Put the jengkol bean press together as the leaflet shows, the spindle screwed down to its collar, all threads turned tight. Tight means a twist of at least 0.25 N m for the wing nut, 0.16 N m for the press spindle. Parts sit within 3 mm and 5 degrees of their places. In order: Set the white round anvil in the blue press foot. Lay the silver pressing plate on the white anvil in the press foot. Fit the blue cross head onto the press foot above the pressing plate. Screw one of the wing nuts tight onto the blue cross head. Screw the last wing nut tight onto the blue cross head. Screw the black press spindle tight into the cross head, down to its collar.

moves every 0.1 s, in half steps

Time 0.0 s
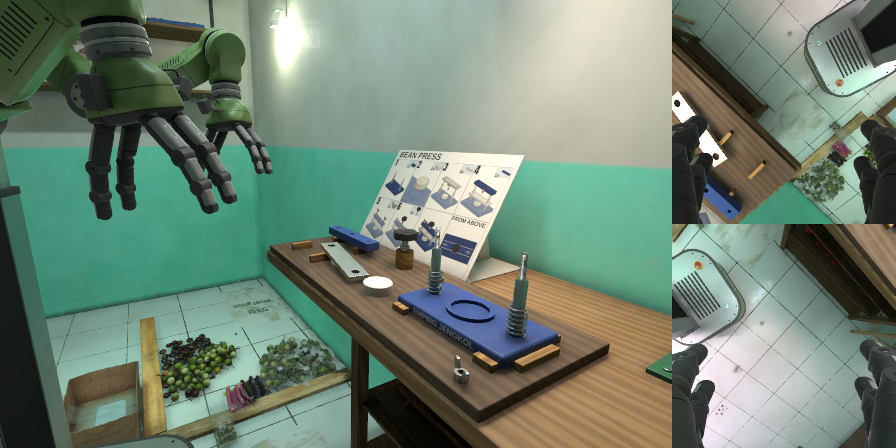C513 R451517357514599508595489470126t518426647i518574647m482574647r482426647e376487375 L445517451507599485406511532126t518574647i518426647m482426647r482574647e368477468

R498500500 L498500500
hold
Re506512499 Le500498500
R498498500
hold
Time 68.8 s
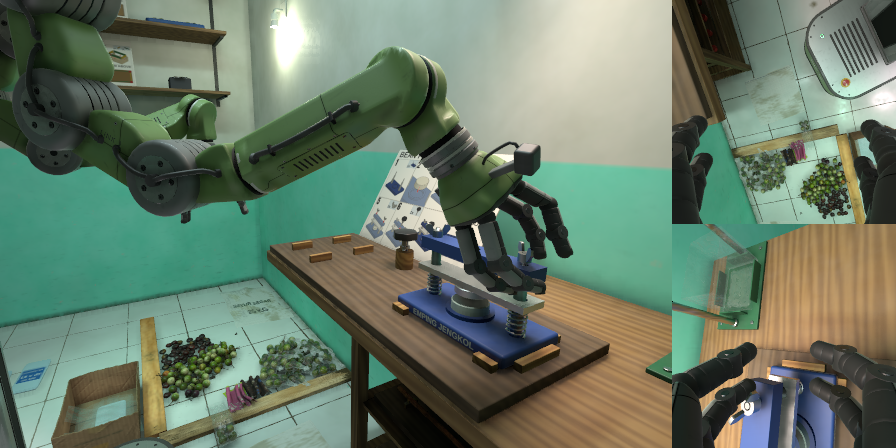C513 R557535352562577488429549449045t518470647i518531646m482531646r482465647e447511376 L423547483513599491403511480126t518574647i518426647m482426647r482574647e346507458

R454498516r500505499
R470498539r500506499
R491500554r500506499
R517500552
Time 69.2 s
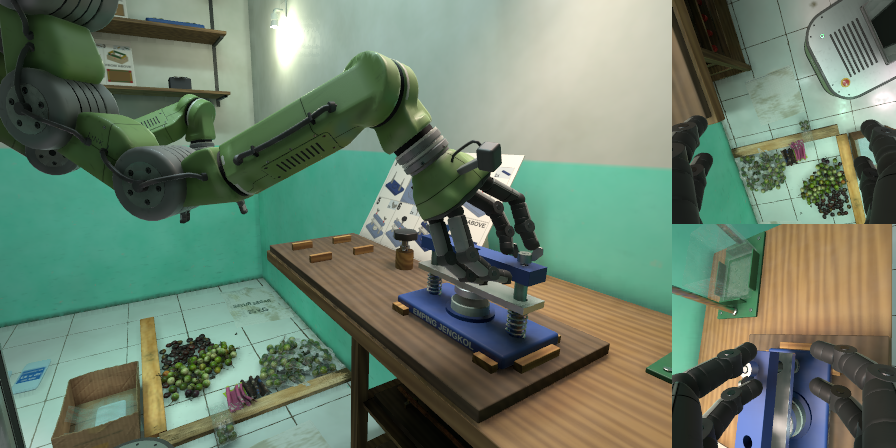C513 R552535360562578488429549449045t518470647i518531646m482531646r482473646e442513379 L422546483513599491403511480126t518574647i518426647m482426647r482574647e346507458

R535500541
R545500513r500497501
R542498487r500495501
R526498463r500494501
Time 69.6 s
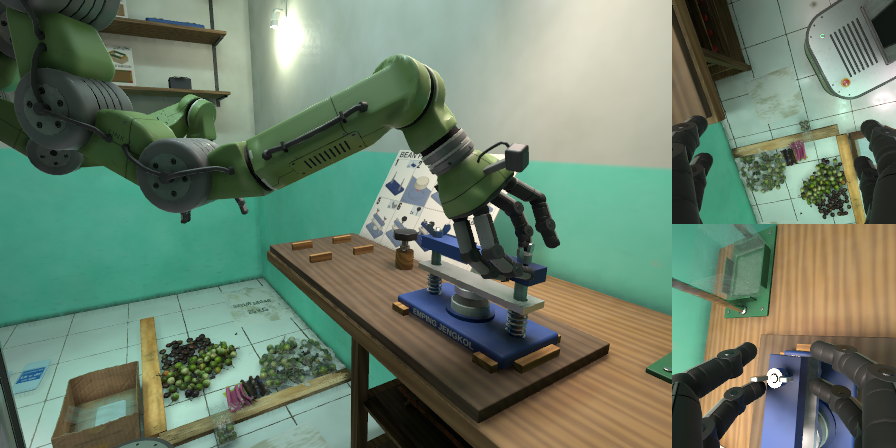C513 R560536363562578488429548449045t518470647i518531646m482531646r482475645e449511379 L422547483513599491403511480126t518574647i518426647m482426647r482574647e346507458

R506496448r500493501
R483496448r500494501
R465498457r500497501
R454498479
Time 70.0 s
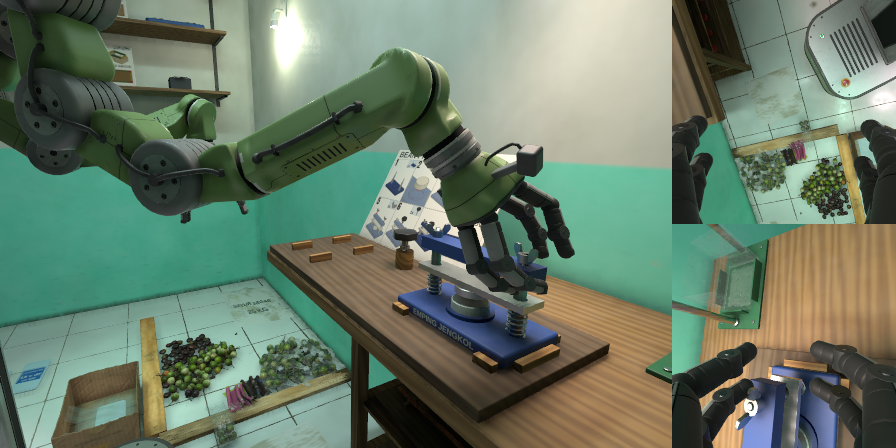C513 R557536353562578488429549449045t518470647i518531646m482531646r482462647e448511376 L422547483513599491403511480126t518574647i518426647m482426647r482574647e346507458

R452498504r500505500e461508506
R462498530r500508499
R480500550r500509499
R505502556r500508499
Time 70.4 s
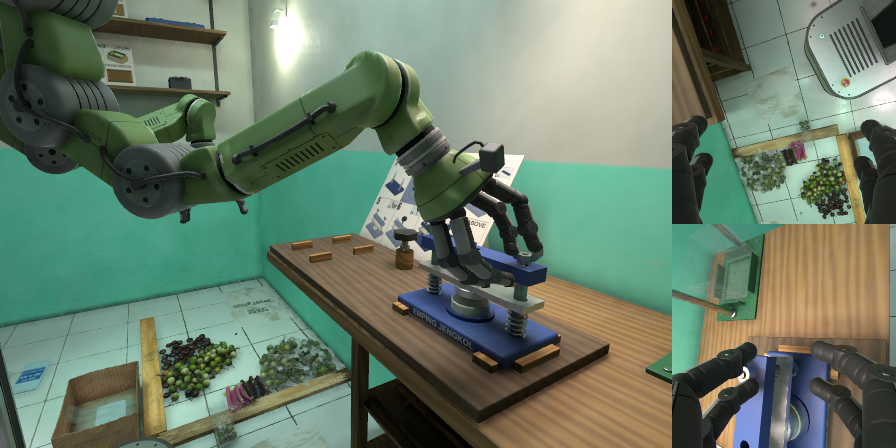C513 R552535359562577488429549449045t518470647i518531646m482531646r482470647e441513378 L422547483513599491403511480126t518574647i518426647m482426647r482574647e346506458

R528502550r500504499
R541500526
R545498501r500497500
R534498472r500494501
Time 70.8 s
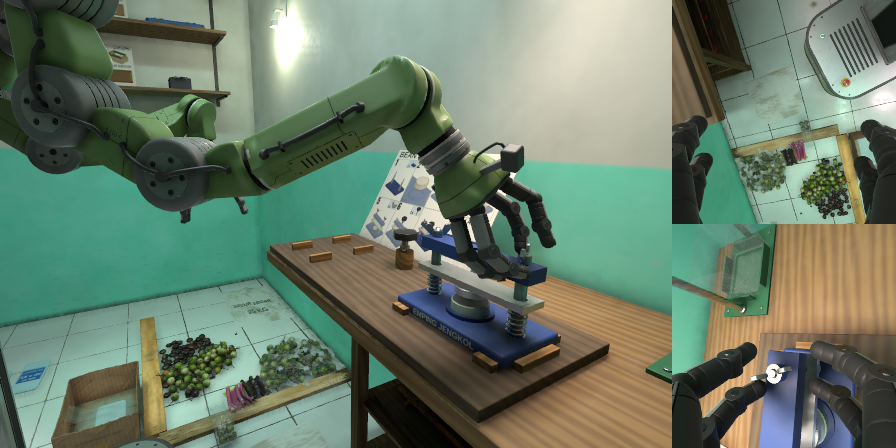C513 R560536363562578488429548449045t518470647i518531646m482531646r482476645e448511380 L422547483513599491403511480126t518574647i518426647m482426647r482574647e346506458

R515498453r500493502
R491498447r500493502
R470498450r500496501
R455498471
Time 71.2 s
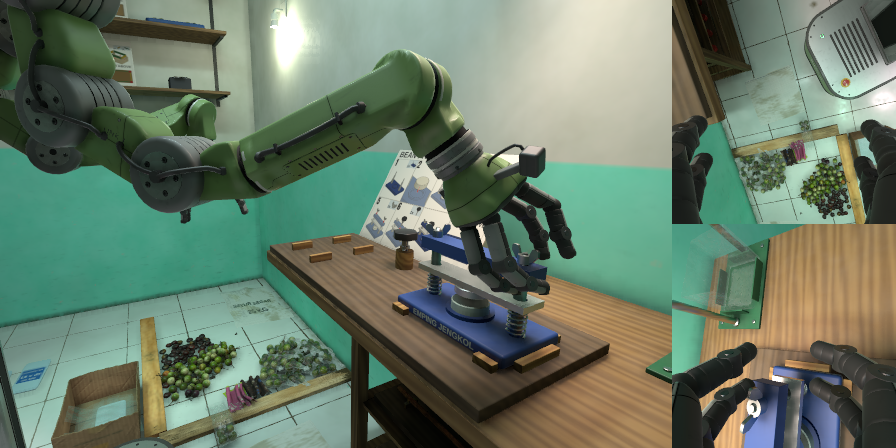C513 R558536353562578488429549449045t518470647i518531646m482531646r482464648e448510376 L422547483513599491403511480126t518574647i518426647m482426647r482574647e346506458

R451496496
R459498523r500506499
R473500545r500507499
R497500553r500508499
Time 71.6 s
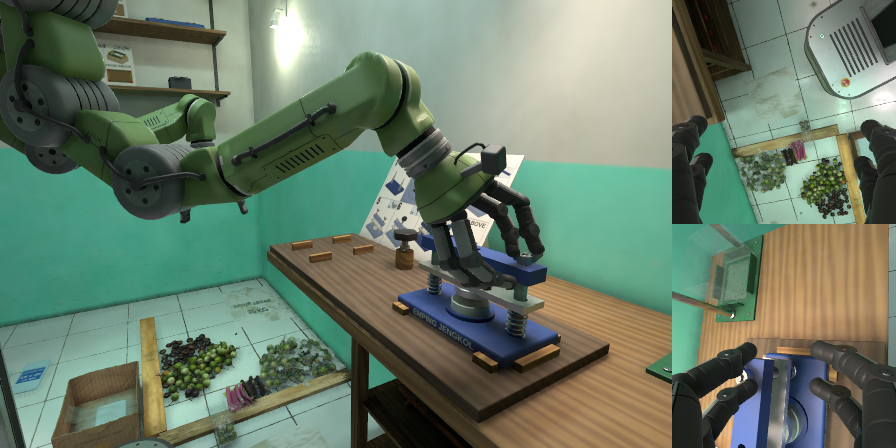C513 R552536358562577488429549449045t518470647i518531646m482531646r482469647e441513378 L422547483513599491403511480126t518574647i518426647m482426647r482574647e346506458

R519500554r500505499
R538500534
R546500511r500498500
R538500482r500495501
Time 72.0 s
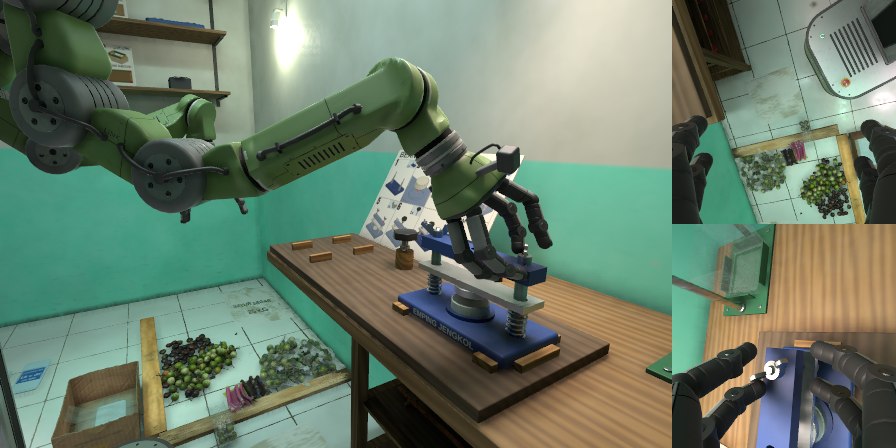C513 R560536364562578488429548449045t518470647i518531646m482531646r482476645e447511380 L422547483513599491403511480126t518574647i518426647m482426647r482574647e346506458

R524498460r500494502
R500496447r500493502
R479496447r500494501
R460498464r500498500
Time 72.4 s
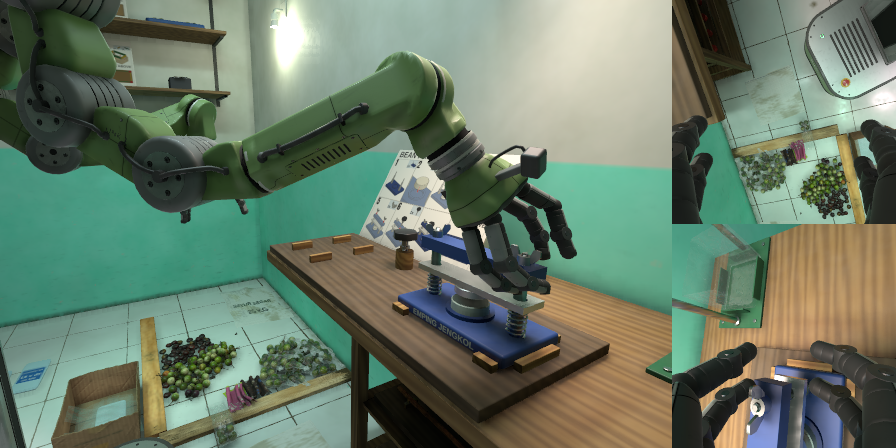C513 R559536354562578488429548449045t518470647i518531646m482531646r482464647e449510376 L422547483513599491403511480126t518574647i518426647m482426647r482574647e346506458

R451496484r500502500
R456498513r500505500
R465498536r500508499
R488500553r500508499
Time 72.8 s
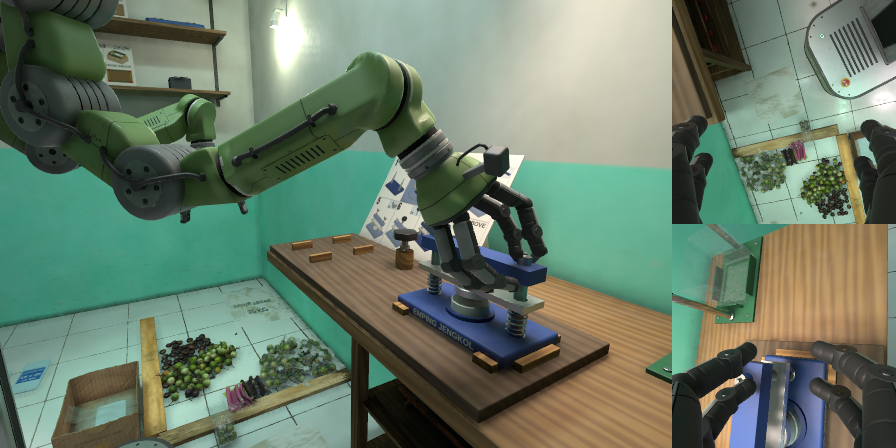C513 R552536355562577488429549449045t518470647i518531646m482531646r482466647e442513378 L422547483513599491403511480126t518574647i518426647m482426647r482574647e346506458

R511500557r500506499
R531500542
R544500519
R541500493r500496501
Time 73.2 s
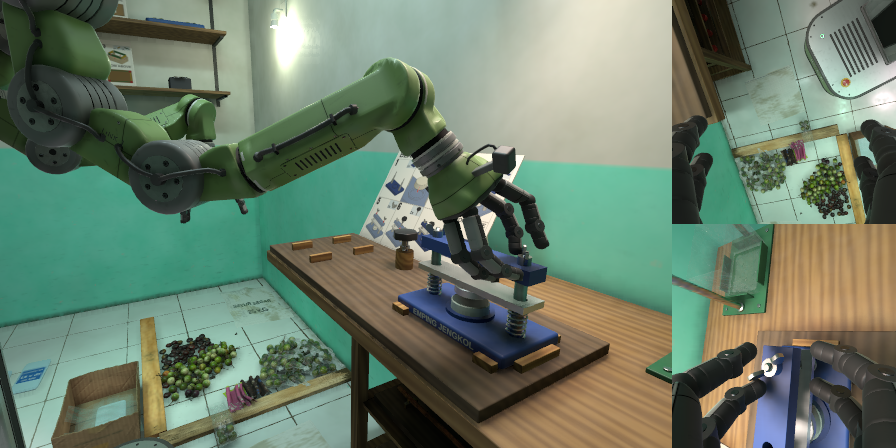C513 R559536364562578488429548449045t518470647i518531646m482531646r482475646e446512380 L422547483513599491403511480126t518574647i518426647m482426647r482574647e346506458

R531498469r500494501
R510498450r500493501
R489498445r500494501
R484496462r500497500
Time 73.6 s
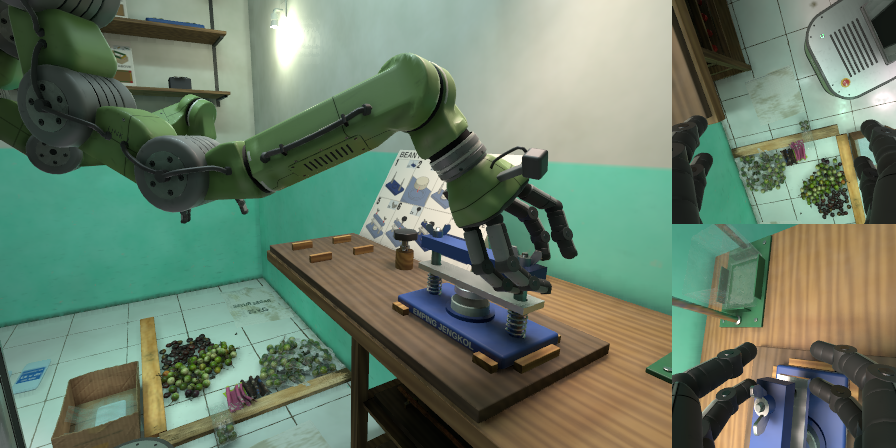C513 R561537354562578488429548449045t518470647i518531646m482531646r482466647e450510377 L422547483513599491403511480126t518574647i518426647m482426647r482574647e346506458

Rr500501500
hold
Rr500504500
Rr500505499
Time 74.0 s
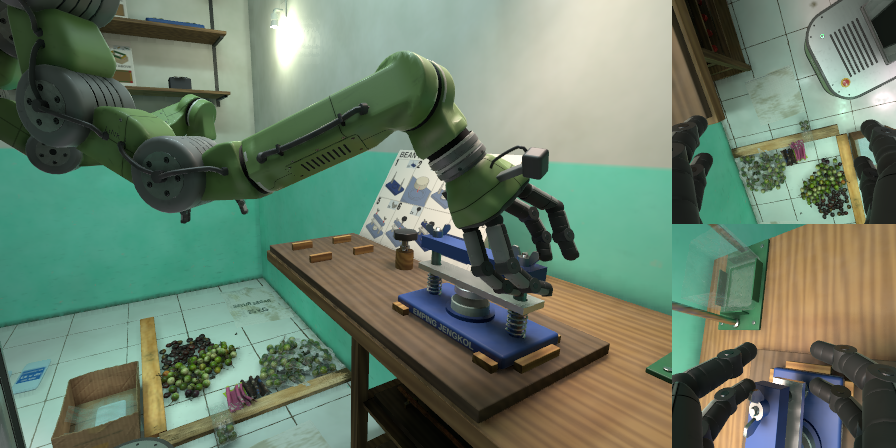C513 R560536354562578488429548449045t518470647i518531646m482531646r482465647e449510376 L422547483513599491403511480126t518574647i518426647m482426647r482574647e346506458

R498498502501500504500t500505500i500495500m500496500r500500499
R499496504504500510500
R502492512505502519500t500505500m500496500
R506486521507502533500t500505500i500495500m500496500
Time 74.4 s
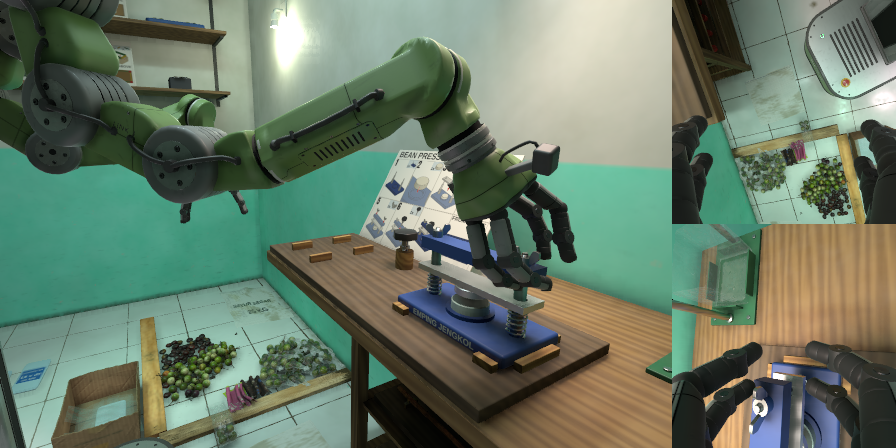C513 R561536355553584490424542451035t518475647i518526646m482527646r482465646e453507376 L422547483513599491403511480126t518574647i518426647m482426647r482574647e346506458

R509486531509502545500t500505500i500496500m500496500
R510488535513504553500t500505500i500496500m500496500
R505490532512504547500t500505500i500496500m500496500
R501492518507502531500t500505500i500496500m500496500
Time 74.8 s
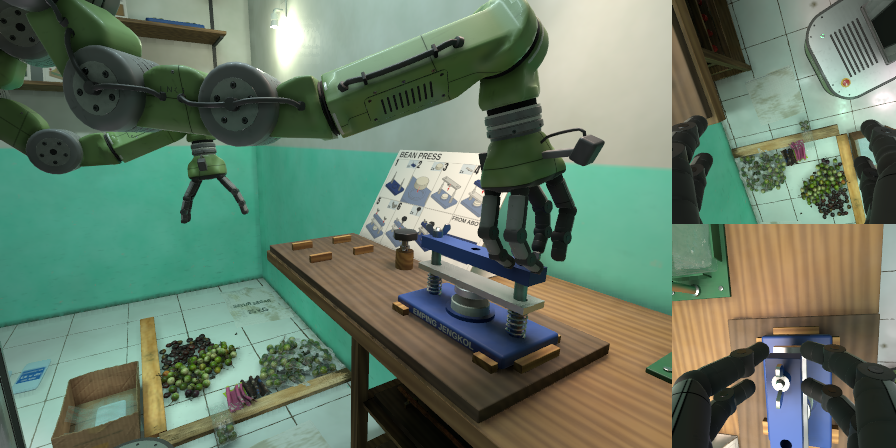C513 R562535362521598496412517455024t518481647i518521646m482523646r482465646e472489375 L423547483513599491403511480126t518574647i518426647m482426647r482574647e346506458

R498496511505500519500t500505500i500496500m500496500
R495494509504500513500t500505500i500496500m500496500
R497496509502502514500t500505500i500496500m500496500
R499498508502502514500t500505500i500496500m500496500
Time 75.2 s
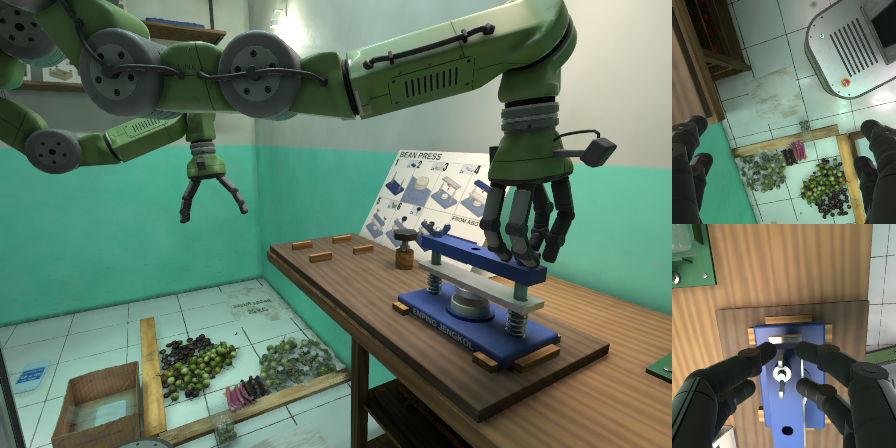C513 R562534364511599498411509456015t518487647i518517646m482519646r482465646e479481375 L422547483513599491403511480126t518574647i518426647m482426647r482574647e346506458

R499500508502500514500t500505500i500496500m500496500
R499500508503500516500t500505500i500496500m500496500
R497498507502502512500t500505500i500496500m500496500
R496496503t500505500i500496500m500496500
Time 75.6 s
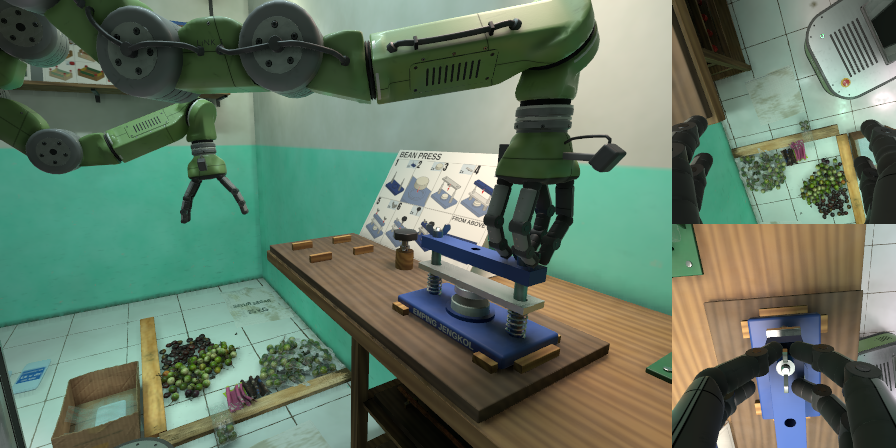C513 R562535366500600500410500457004t518493647i518512646m482514646r482465646e485474375 L423547483513599491403511480126t518574647i518426647m482426647r482574647e346506458

Rt500501500i500496500m500496500
Ri500496500m500496500
Rt500499499i500495500m500496500
Ri500500499m500495500
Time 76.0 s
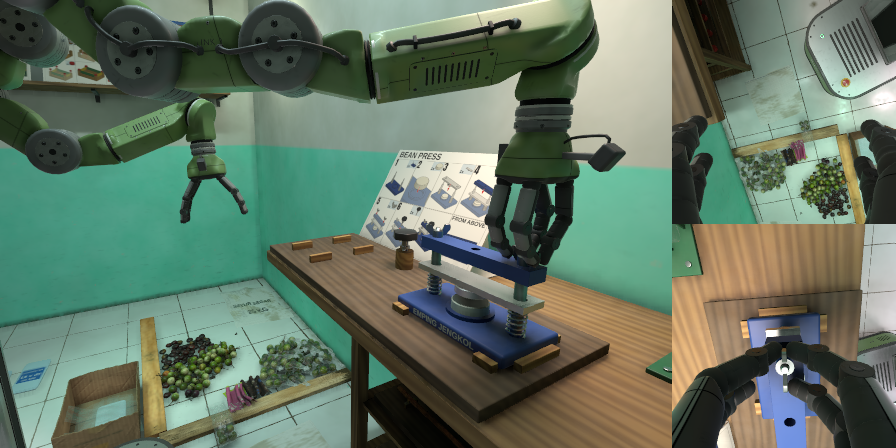C513 R562535366500600500410500457002t518491647i518509647m482510647r482465646e485474375 L422547483513599491403511480126t518574647i518426647m482426647r482574647e346506458

Rt500502499i500499499m500499500r500501500
Rt500512495i500486493m500487494r500516497
Rt500522488i500472484m500474484r500530491
Rt500527483i500464476m500465476r500538485
R498496500500518500500t500525485i500464476m500470480r500527489
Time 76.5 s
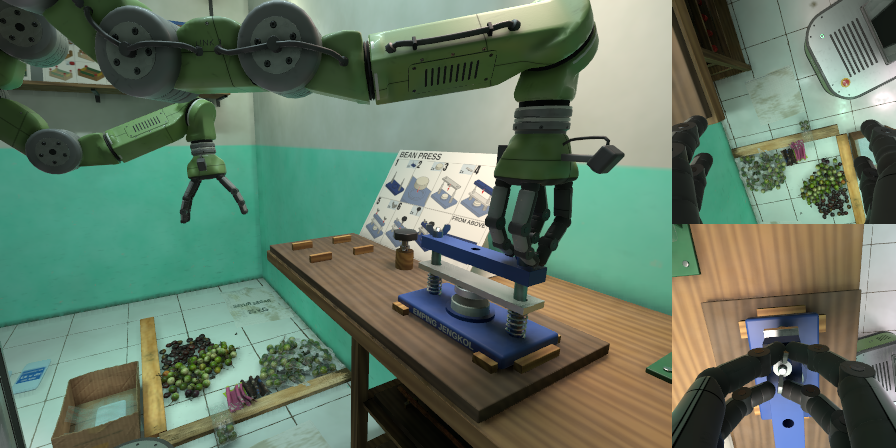C513 R561535365500600500410500457000t519495645i518509646m482502643r482487641e485474375 L422547483513599491403511480126t518574647i518426647m482426647r482574647e346506458

R502494502500554500500i500463475m500476484r500515494
R500494502502580498500i500464476
R500494500502588498500t499524485i500464477
R500494500500590500500i500464476
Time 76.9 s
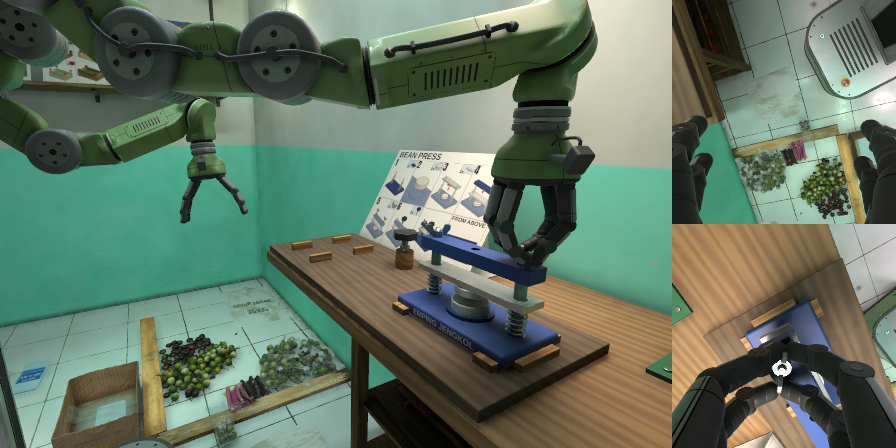C513 R561535366500600500400500497000t519495646i518508645m482502643r482487641e485476375 L422547483513599491403511480126t518574647i518426647m482426647r482574647e346506458

R500494500500590500500
R500494500500576498500
R500494500500554498500
R500494500500538500500
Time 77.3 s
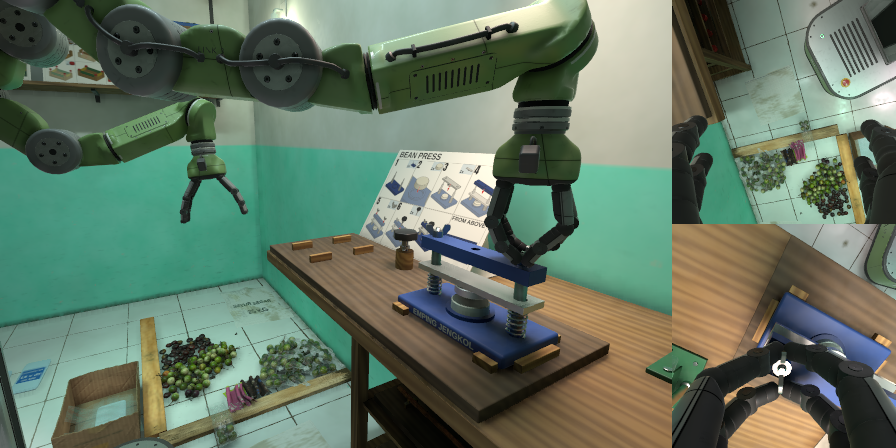C513 R561535366500600500417500555000t519494646i518507645m482503644r482489641e485478375 L422547483513599491403511480126t518574647i518426647m482426647r482574647e346506458

R500494500502532500500
R500494498502532498500
R500494498500532498500i500467477r500512494
R500494498500544500500
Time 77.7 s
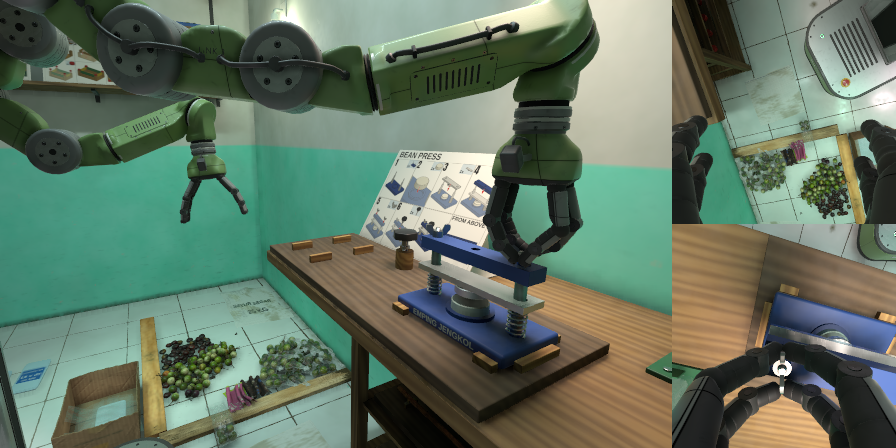C513 R561535366500600500431500572000t518493646i518506645m482504644r482490641e485479375 L422547483513599491403511480126t518574647i518426647m482426647r482574647e346506458

R498496500500568500500r500510495
R498496498500566498500
R498496498500538500500i500469479r500509496
R498496498500514500500
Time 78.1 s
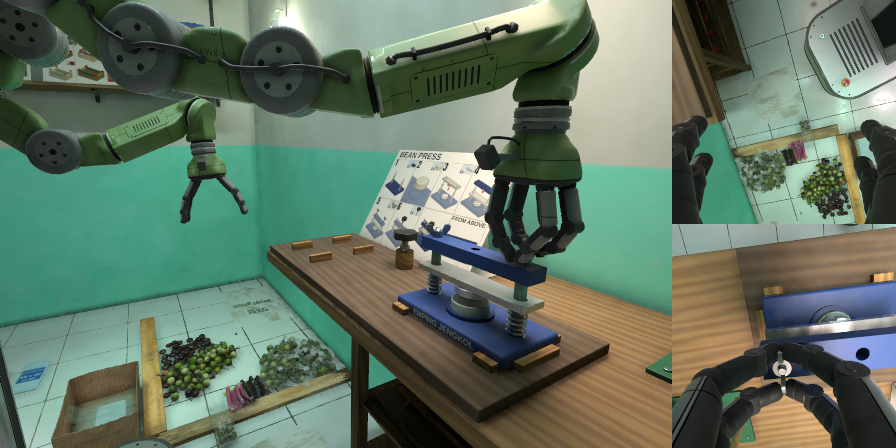C513 R561535366500600500461500592000t518491647i518504644m482506645r482492640e485480375 L422547483513599491403511480126t518574647i518426647m482426647r482574647e346506458

Rt501529483i500471480m500470482r500507497
hold
Rt500516493i500484491m500484492r500503498
R498498498t499500500i500499500m500499500r500500499
Rt500499500i500501500m500501500r500499500
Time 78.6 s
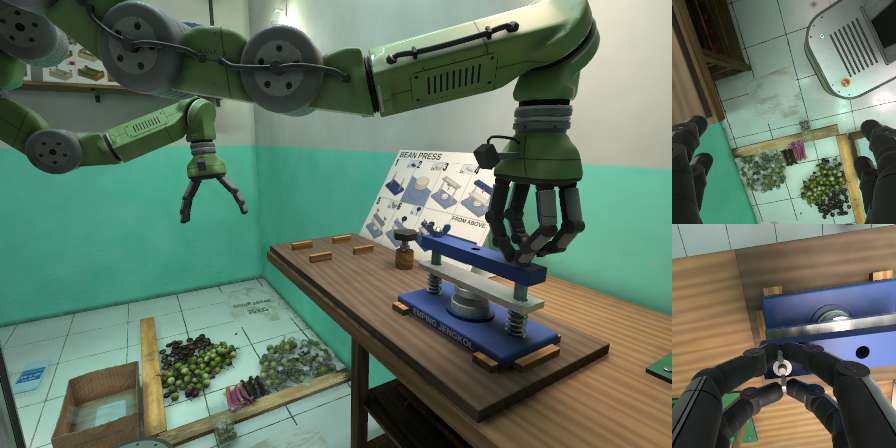C513 R562535366500600500462500593000t518489647i518505646m482508646r482491640e485480375 L422547483513599491403511480126t518574647i518426647m482426647r482574647e346506458

Rt500498499i500501499r500498500
Rt500498499i500501499m500501499r500498500
Rt500498499i500502499m500501499r500497500
Rt500490500i500513501m500510500r500488504
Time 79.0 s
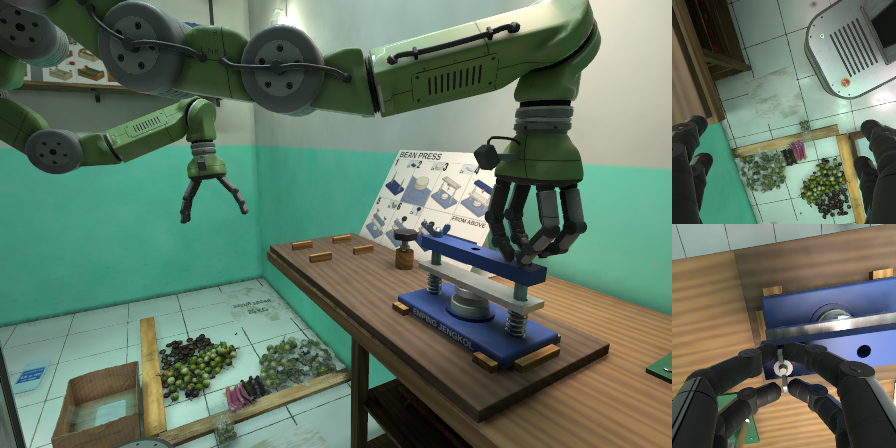C513 R562535366500600500463500593005t518487646i518508645m482511645r482489640e485480375 L422547483513599491403511480126t518574647i518426647m482426647r482574647e346506458

R496494501t501486500i500521501m500518500r500479505
R496484501t501483500i500523501m500523500r500474505
R496474501t500487500i500517501m500516501r500480503
R493460507499494494500
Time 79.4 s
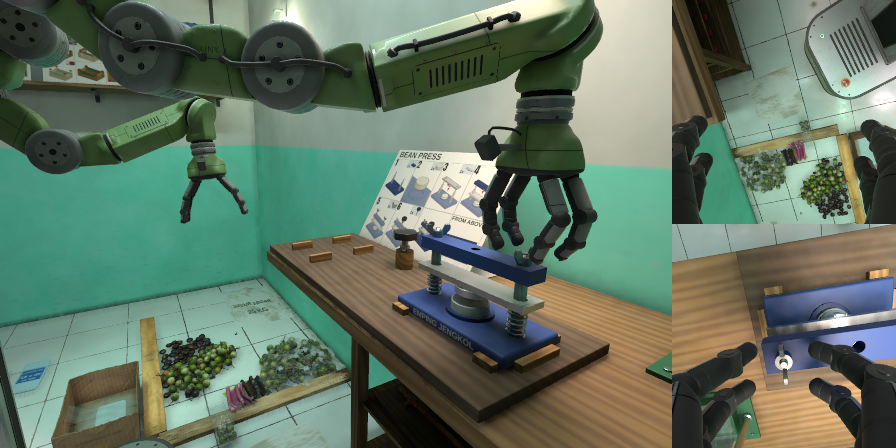C513 R562532366500600500463500593046t518469647i518530646m482532646r482464646e485479375 L422547483513599491403511480126t518574647i518426647m482426647r482574647e346506458

R488444516495484485500t500497500r500497501
R479440532492472475500r500501500
R468450552487464468500r500503500
R462468567484460464500r500504500
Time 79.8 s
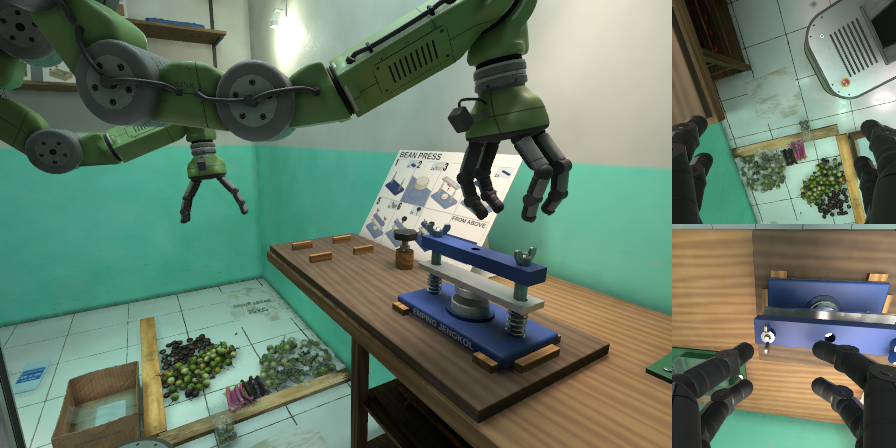C513 R559522372518598496448513584050t518467647i518533647m482533647r482463646e475488380 L422547483513599491403511480126t518574647i518426647m482426647r482574647e346506458

R460484575484458464500r500504500
R460498575482458464500
R460506575482458462500
R460510575482460462500
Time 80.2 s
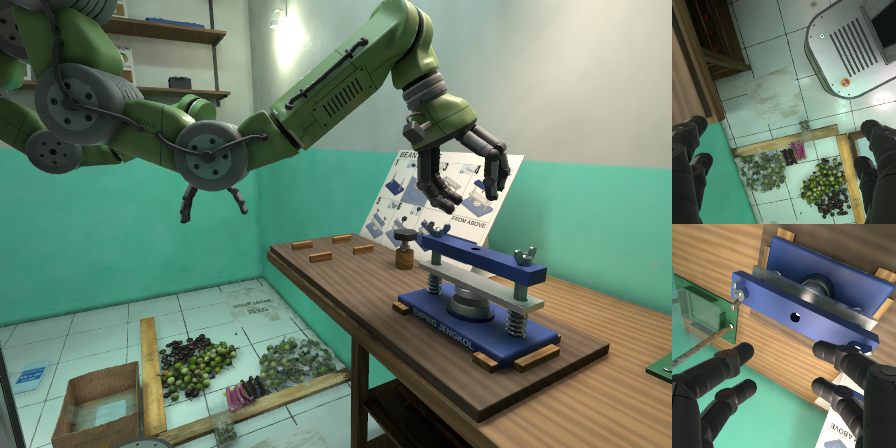C513 R550520390550587493432544558050t518467647i518533647m482533647r482466646e457505388 L422547483513599491403511480126t518574647i518426647m482426647r482574647e346506458

R460510575482460462500
R457510582481456471500
R450512593481452483500
R450514601483448493500
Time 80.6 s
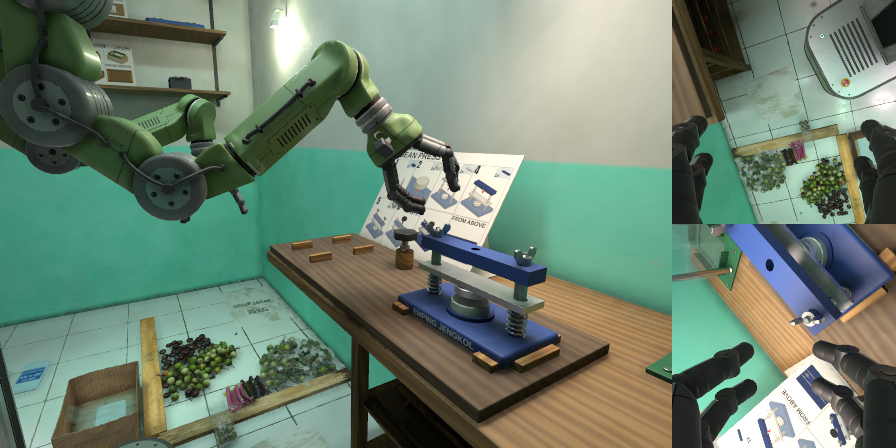C513 R541522409565576502427563526050t518467647i518533647m482533647r482467646e439516391 L422547483513599491403511480126t518574647i518426647m482426647r482574647e346506458

R450514603484444499500
R450514605482444499500
R450514605479446497500
R453520595477450496500
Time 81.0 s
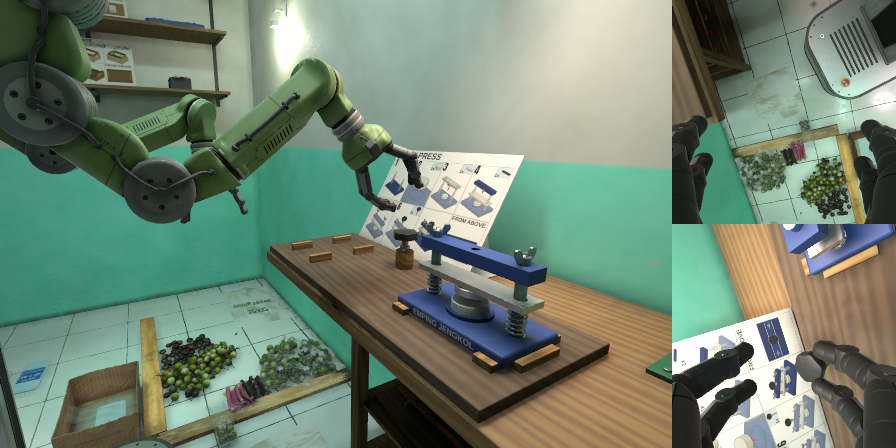C513 R531526432563576516425565486050t518467647i518533647m482533647r482467646e432518394 L422547483513599491403511480126t518574647i518426647m482426647r482574647e346506458

R458534580475456494500
R471540555479466493500
R484536529485478494500
R495524509491488497500
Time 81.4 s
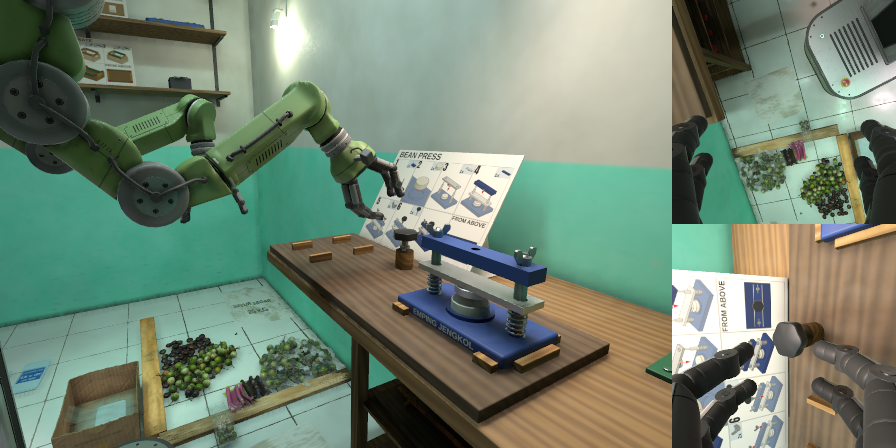C513 R526534443562576518434564460050t518467647i518533647m482533647r482467646e428520395 L422547483513599491403511480126t518574647i518426647m482426647r482574647e346506458

hold
hold
R498498498
hold
R502500500499500504500
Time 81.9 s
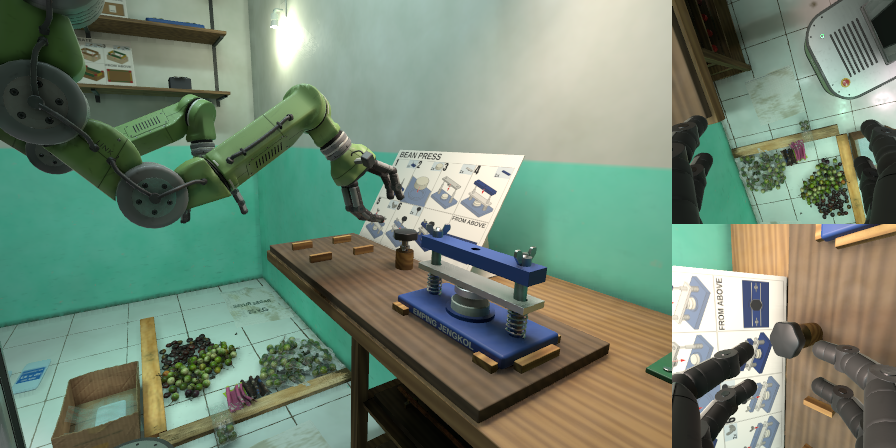C513 R526534443562576519434564460050t518467647i518533647m482533647r482467646e428520395 L422547483513599491403511480126t518574647i518426647m482426647r482574647e346506458

R508502501496500513500
R519508503492500526500
R532514509486500541500
R540518512484500553500
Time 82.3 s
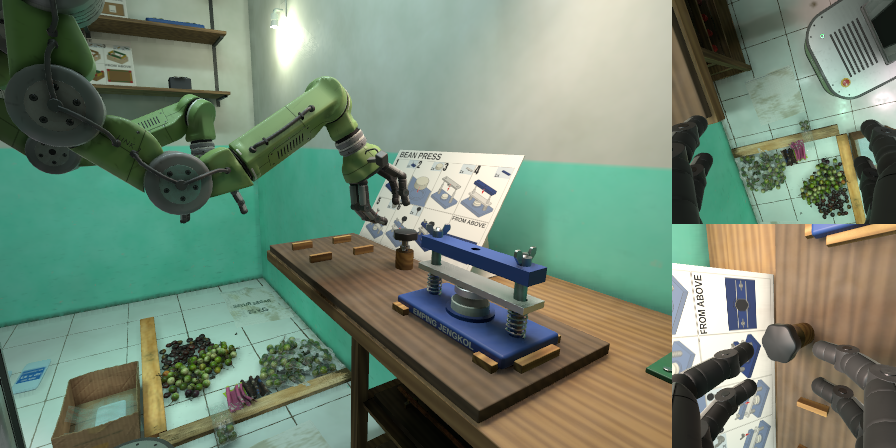C513 R530537444547587514424547456050t518467647i518533647m482533647r482467646e440514401 L422547483513599491403511480126t518574647i518426647m482426647r482574647e346506458

R543520513483500559500
R540526512483500557500
R534534509486498549500
R521536505489498534500
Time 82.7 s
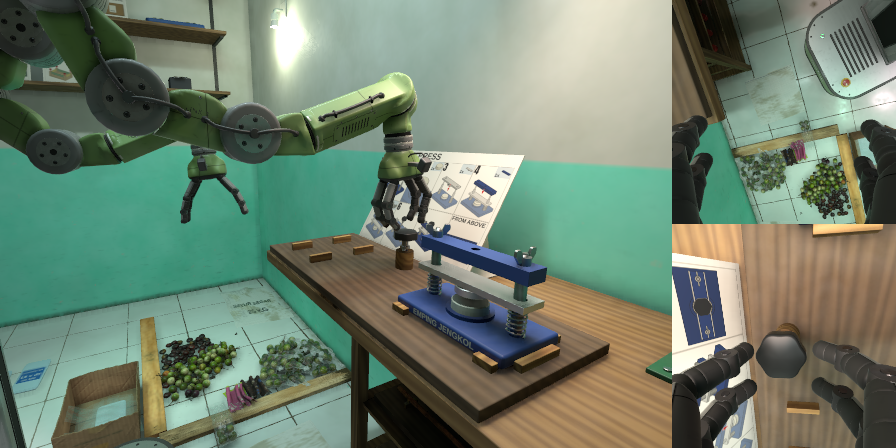C513 R538544446507600502412507452050t518467647i518533647m482533647r482467646e465495411 L422547483513599491403511480126t518574647i518426647m482426647r482574647e346506458

R506532501
R498522500
R496510499
hold
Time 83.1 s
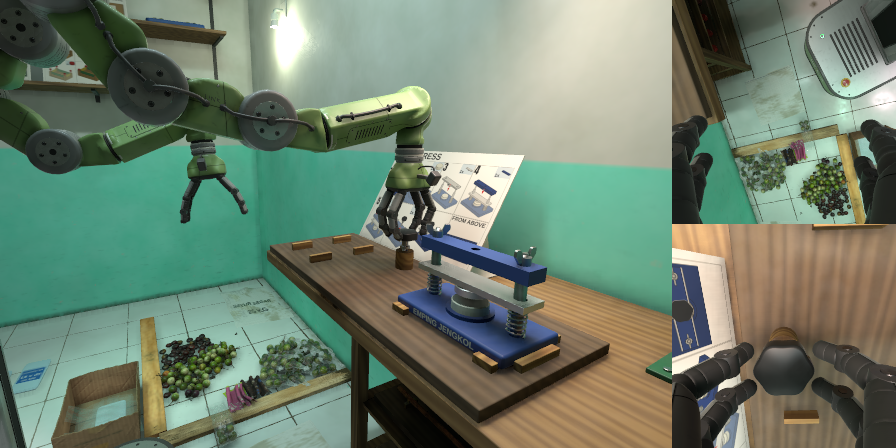C513 R539549446500600500412500452050t518467647i518533647m482533647r482467646e469492413 L422547483513599491403511480126t518574647i518426647m482426647r482574647e346506458

hold
hold
R498500500500502500500t500506500i500494500m500495500r500505500
R498502500t500511500i500489500m500489500r500511500
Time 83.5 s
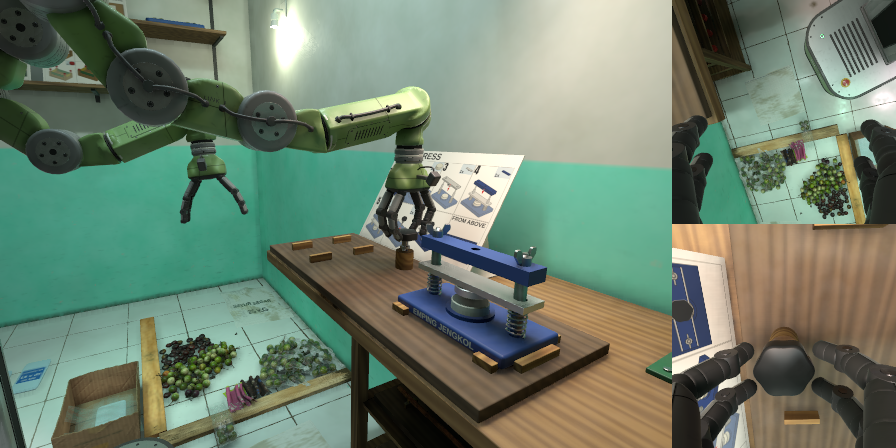C513 R539549446500600500412500452048t518468647i518532647m482532647r482467646e469493413 L422547483513599491403511480126t518574647i518426647m482426647r482574647e346506458

Rt500511500i500489500m500489500r500512500
Rt500504499i500494499m500494499r500506499
Rt500512495i500481493m500481493r500518494
Rt500522491i500468486m500468486r500530487
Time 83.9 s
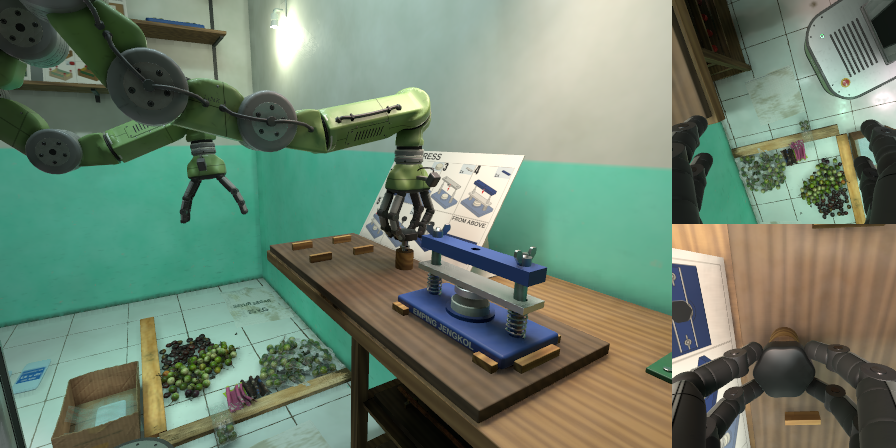C513 R539550446500600500412500453033t519475646i518525646m482526646r482474646e469493413 L422547483513599491403511480126t518574647i518426647m482426647r482574647e346506458

Rt500523490i500467485m500467485r500533485
R498494500t500523491i500467485m500466485r500534485
R496484501i500468485m500467485
R496470501t499522491
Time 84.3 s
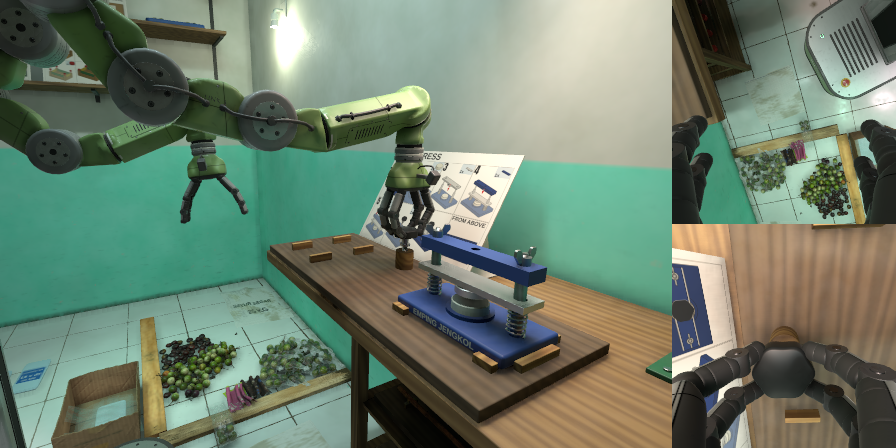C513 R539548446500600500412500453029t520477645i518523646m482524646r482475646e469492413 L422547483513599491403511480126t518574647i518426647m482426647r482574647e346506458

R498444498
R498420498
R497400496t499521492i500469486m500468486r500532486
R498392490
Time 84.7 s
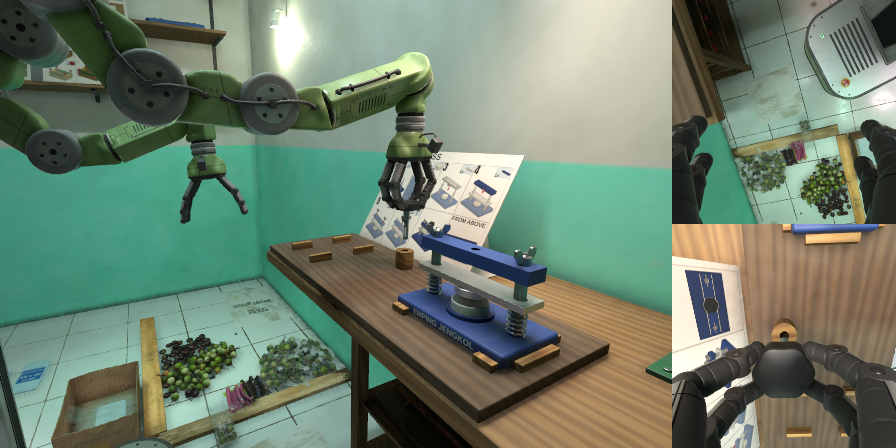C513 R539530446501600500412501453030t519477646i518523646m482524646r482475646e470486413 L422547483513599491403511480126t518574647i518426647m482426647r482574647e346506458

R505394469
R509408442
R515432417
R518452400
